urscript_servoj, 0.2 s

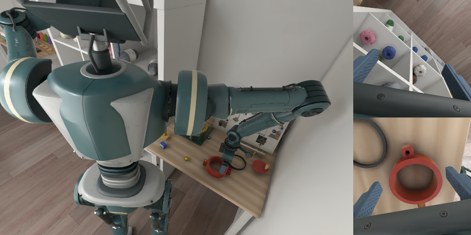R joints -17 99 -48 120 51 -31 -20, 181 -437 78, 0 0 -100, -94 35 0, 110. L joints 113 37 -98 83 107 -98 46, 510 204 457, 0 0 -100, 0 100 0, 110. Torso joints 503. Base. Camera -343 -182 801, 76 0 -65, 6 -100 6
servoj([-0.3046, 1.7350, -0.8352, 2.1031, 0.8956, -0.5454, -0.3434]) # right
rq_move(0) # right
servoj([1.9728, 0.6536, -1.7147, 1.4505, 1.8747, -1.7111, 0.7956]) # left
rq_move(0) # left
set_torso([0.503])
set_base([0.000, 0.000, 0.0000])

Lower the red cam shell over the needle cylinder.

servoj([-0.3146, 1.6348, -0.8105, 2.0394, 0.8818, -0.5963, -0.3930]) # right
